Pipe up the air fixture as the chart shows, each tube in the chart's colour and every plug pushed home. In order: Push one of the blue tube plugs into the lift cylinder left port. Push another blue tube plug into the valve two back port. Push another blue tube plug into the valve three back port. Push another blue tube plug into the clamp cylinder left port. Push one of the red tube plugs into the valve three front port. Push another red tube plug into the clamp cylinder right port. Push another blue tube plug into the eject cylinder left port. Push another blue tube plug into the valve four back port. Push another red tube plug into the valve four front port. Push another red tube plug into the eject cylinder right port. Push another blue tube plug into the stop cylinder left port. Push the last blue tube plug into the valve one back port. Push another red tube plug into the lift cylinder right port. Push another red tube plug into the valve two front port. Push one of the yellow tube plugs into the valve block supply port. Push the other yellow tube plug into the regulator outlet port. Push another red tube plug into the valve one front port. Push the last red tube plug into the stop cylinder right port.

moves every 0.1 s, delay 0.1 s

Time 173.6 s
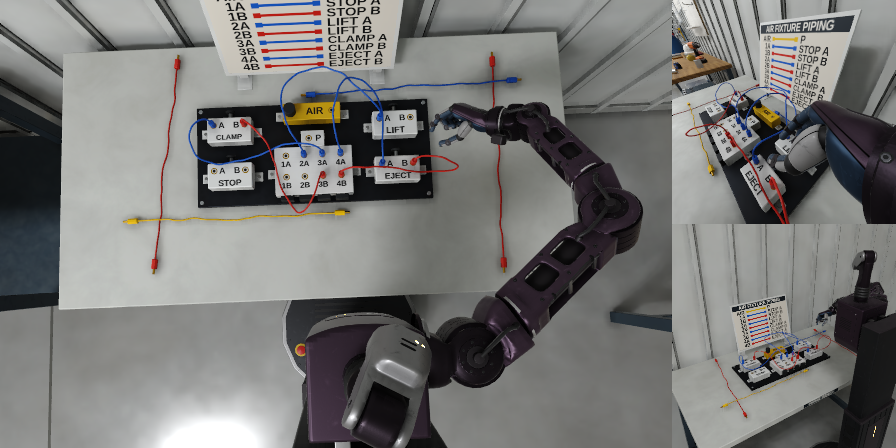C584 R553759328440571462448501585014t513521604i513558605m506536563r492534555l482533550e606693271

hold
B502494506
B505483516
B508470528
B511460537
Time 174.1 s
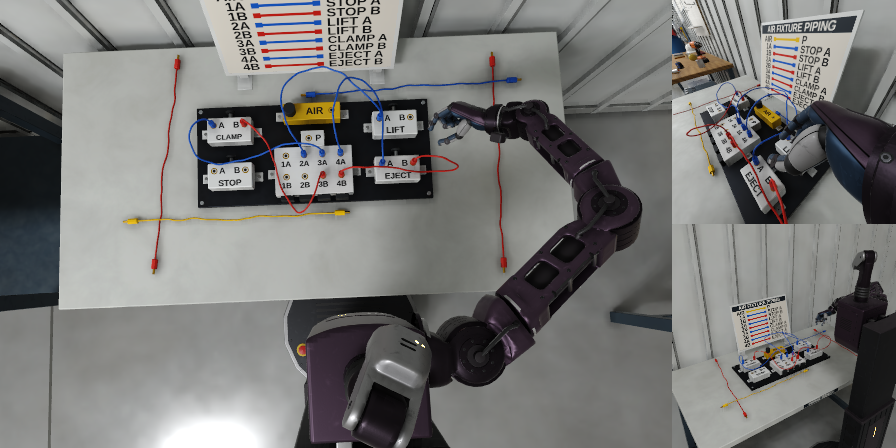C584 R553758330441571461445501584014t513521604i513558605m506536563r492534555l482533550e609693277

B513453543
B515448547
B515448548
B514452545
